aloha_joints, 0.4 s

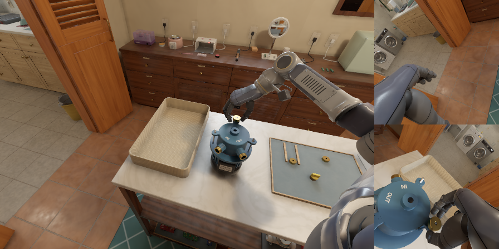R joints 56 85 -82 63 117 -80 -67, 532 -289 204, 0 0 -100, 30 95 0, 31, tips 15 24 124, 24 70 126, 7 70 125, -10 40 66, -21 39 59. L joints 95 86 -59 113 76 -90 33, 378 441 307, 0 0 -100, -94 -35 -1, 96, tips 15 12 123, 21 -106 124, 4 -106 125, -13 -107 122, -28 -104 102. Torso joints 636. Base. Head -12 45. Camera 96 -1 645, 70 -15 -70, -21 -98 1
[1.656, 1.496, -1.032, 1.974, 1.319, -1.575, 0.577, 1.00, 0.015, 0.012, 0.123, 0.021, -0.106, 0.124, 0.004, -0.106, 0.125, -0.013, -0.107, 0.122, -0.028, -0.104, 0.102, 0.980, 1.489, -1.432, 1.103, 2.043, -1.405, -1.174, 0.33, 0.015, 0.024, 0.124, 0.024, 0.070, 0.126, 0.007, 0.070, 0.125, -0.010, 0.040, 0.066, -0.021, 0.039, 0.059, 0.636, 0.000, 0.000, 0.000, -0.207, 0.787]

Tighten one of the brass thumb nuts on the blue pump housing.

[1.658, 1.499, -1.027, 1.977, 1.324, -1.578, 0.579, 1.00, 0.015, 0.012, 0.123, 0.021, -0.106, 0.124, 0.004, -0.106, 0.125, -0.013, -0.107, 0.122, -0.028, -0.104, 0.102, 0.782, 1.517, -1.433, 0.796, 2.095, -1.727, -1.663, 0.33, 0.015, 0.024, 0.124, 0.024, 0.069, 0.126, 0.007, 0.070, 0.125, -0.010, 0.040, 0.066, -0.021, 0.039, 0.060, 0.635, 0.000, 0.000, 0.000, -0.208, 0.787]
